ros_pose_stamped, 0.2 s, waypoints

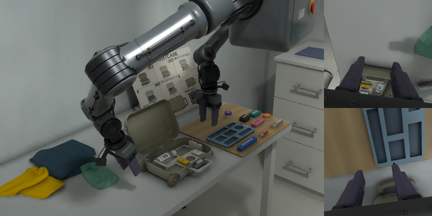R 314 -195 95, 0 0 -100, -98 19 0, 51. L 351 290 118, -6 -37 -93, 99 -17 0, 49. Base. Camera -423 1209 877, 52 -75 -41, -83 -56 -4
right_pose: {position: {x: 0.3145, y: -0.1953, z: 0.0950}, orientation: {x: 0.635, y: -0.772, z: 0.002, w: 0.001}}
right_gripper: {position: 0.0510}
left_pose: {position: {x: 0.3507, y: 0.2895, z: 0.1179}, orientation: {x: 0.751, y: 0.632, z: -0.146, w: 0.123}}
left_gripper: {position: 0.0493}
base: {forward: 0.0000, left: 0.0000, turn_left: 0.000}

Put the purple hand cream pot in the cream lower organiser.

right_pose: {position: {x: 0.3207, y: -0.2611, z: 0.0910}, orientation: {x: 0.634, y: -0.773, z: 0.002, w: 0.000}}
left_pose: {position: {x: 0.3505, y: 0.2898, z: 0.1175}, orientation: {x: 0.751, y: 0.632, z: -0.146, w: 0.122}}
base: {forward: -0.0001, left: 0.0001, turn_left: 0.000}
